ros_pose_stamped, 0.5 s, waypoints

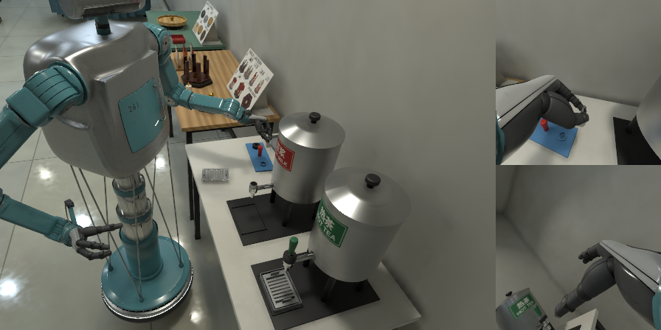R 220 -357 286, 90 41 13, 35 -88 32, 96, tips 15 -12 123, 21 106 124, 4 106 125. L 471 397 223, 63 -23 -74, -34 -94 0, 0, tips 15 -35 124, 17 -56 126, 6 -44 63. Base. Camera 705 -801 1036, -20 75 -63, 95 31 8
right_pose: {position: {x: 0.2199, y: -0.3572, z: 0.2862}, orientation: {x: -0.613, y: -0.241, z: -0.752, w: 0.037}}
right_gripper: {position: 0.0960}
right_thumb: {thumb_x: 0.0150, thumb_y: -0.0120, thumb_z: 0.1231}
right_index: {index_x: 0.0212, index_y: 0.1056, index_z: 0.1243}
right_middle: {middle_x: 0.0040, middle_y: 0.1063, middle_z: 0.1253}
left_pose: {position: {x: 0.4708, y: 0.3972, z: 0.2227}, orientation: {x: 0.919, y: -0.163, z: 0.354, w: 0.063}}
left_gripper: {position: 0.0002}
left_thumb: {thumb_x: 0.0151, thumb_y: -0.0350, thumb_z: 0.1244}
left_index: {index_x: 0.0169, index_y: -0.0560, index_z: 0.1257}
left_middle: {middle_x: 0.0064, middle_y: -0.0443, middle_z: 0.0633}
base: {forward: 0.0000, left: 0.0000, turn_left: 0.000}

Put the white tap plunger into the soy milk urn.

right_pose: {position: {x: 0.2199, y: -0.3573, z: 0.2862}, orientation: {x: -0.613, y: -0.241, z: -0.752, w: 0.038}}
left_pose: {position: {x: 0.4891, y: 0.2974, z: 0.2860}, orientation: {x: 0.912, y: -0.196, z: 0.351, w: 0.077}}
left_gripper: {position: 0.0000}
left_thumb: {thumb_x: 0.0174, thumb_y: -0.0516, thumb_z: 0.1189}
left_index: {index_x: 0.0189, index_y: -0.0397, index_z: 0.1188}
left_middle: {middle_x: 0.0064, middle_y: -0.0447, middle_z: 0.0630}
base: {forward: -0.0001, left: 0.0001, turn_left: 0.000}
